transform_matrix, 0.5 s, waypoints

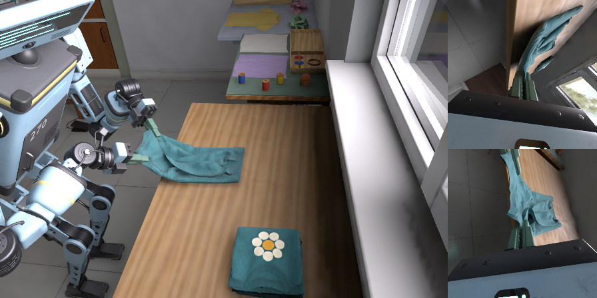R 457 -65 80, 58 61 -55, 69 0 73, 4. L 460 64 85, 59 -60 -54, 68 1 74, 4. Base. Camera 883 -862 798, -15 76 -63, 99 15 -6
right matrix: -0.443 0.686 0.577 0.457 0.795 0.003 0.607 -0.065 0.415 0.727 -0.547 0.080; gripper: 0.004
left matrix: 0.436 0.676 0.594 0.460 0.800 0.012 -0.600 0.064 -0.412 0.737 -0.536 0.085; gripper: 0.004
base: 0.000 0.000 0.000

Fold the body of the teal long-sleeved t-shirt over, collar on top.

right matrix: -0.346 0.828 0.441 0.452 0.794 0.009 0.607 -0.066 0.499 0.560 -0.661 0.115; gripper: 0.002
left matrix: 0.338 0.821 0.461 0.455 0.797 0.011 -0.603 0.063 -0.500 0.571 -0.651 0.121; gripper: 0.002
base: 0.001 0.000 0.000
